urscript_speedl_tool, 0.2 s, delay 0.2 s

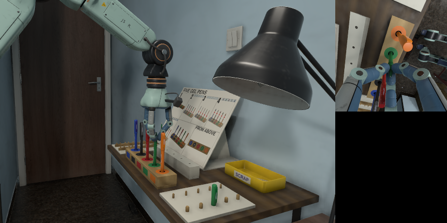R -34 180 764, -1 100 1, -97 -1 -26, 4, tips 0 -11 147, 9 4 146, -8 4 146. Base. Camera 309, 0 13 99, 100 -2 0

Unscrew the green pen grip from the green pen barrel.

speedl(in_tool([0.000, 0.000, 0.000, 0.00, 0.00, 0.00]), a=5)
rq_move(243)
set_thumb([0.000, -0.067, 0.028])
set_index([0.056, 0.048, 0.031])
set_middle([-0.057, 0.045, 0.031])
set_base([0.000, 0.000, 0.00])
